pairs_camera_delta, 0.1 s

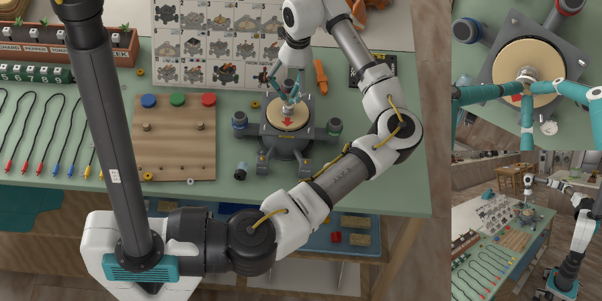R 171 -142 1593, -1 60 80, 99 9 -5, 8, tips 0 -12 197, 9 6 197, -7 5 197. Base. Camera 1411, -2 -57 -82

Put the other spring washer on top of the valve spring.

position x=+1 y=+4 z=+6 grip=-8 thumb thumb_x=-1 thumb_y=+3 thumb_z=-1 index index_x=-9 index_y=-3 index_z=-3 middle middle_x=+10 middle_y=-3 middle_z=-4 | base forward=+0 left=+0 turn_left=+0.0
